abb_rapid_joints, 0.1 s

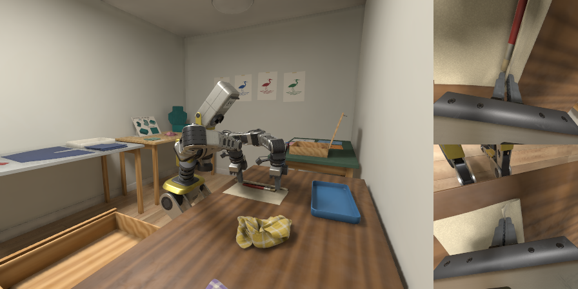R joints 121 47 -112 139 -76 53 -93, 288 -71 834, 3 38 -93, 1 93 38, 2. L joints 99 -18 -96 44 95 -104 60, 478 -77 835, 0 27 -96, 2 96 27, 7. Torso joints 238. Base. Camera 669 -1086 1203, -45 88 -17, 89 46 0
T_ROB_R: MoveAbsJ [120.6,46.9,-112.4,138.7,-76.1,53.3,-93.2], vmax, fine, tool0;
T_ROB_R: g_MoveTo 1.9;
T_ROB_L: MoveAbsJ [98.9,-18.2,-96.5,43.8,94.8,-103.6,59.7], vmax, fine, tool0;
T_ROB_L: g_MoveTo 6.8;
Set_torso [237.9];
Set_base [0.0,0.0,0.0];

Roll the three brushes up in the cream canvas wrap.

T_ROB_R: MoveAbsJ [120.5,47.3,-112.5,138.9,-76.6,53.0,-93.2], vmax, fine, tool0;
T_ROB_R: g_MoveTo 21.9;
T_ROB_L: g_MoveTo 21.8;
